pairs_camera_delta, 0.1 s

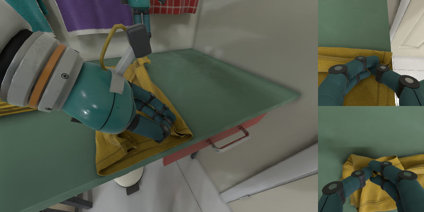R -58 -206 365, -2 70 71, 36 67 -65, 0, tips 0 -6 146, 12 4 147, -12 5 146. L 13 26 202, 66 32 68, 39 62 -68, 0, tips 0 3 144, 12 4 142, -12 -7 146. Base. Head -15 42. Camera 1044, 0 -74 -67

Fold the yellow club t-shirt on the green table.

R: position x=-17 y=+5 z=-7 rotation rx=+0.6 ry=-3.0 rz=-2.7 thumb thumb_x=+0 thumb_y=+23 thumb_z=-13 index index_x=+0 index_y=-18 index_z=-9 middle middle_x=+0 middle_y=-17 middle_z=-9 | L: position x=+0 y=+1 z=+0 thumb thumb_x=+0 thumb_y=-17 thumb_z=-11 index index_x=+0 index_y=+8 index_z=-5 middle middle_x=+0 middle_y=+15 middle_z=-7 | base forward=+0 left=+0 turn_left=+0.0
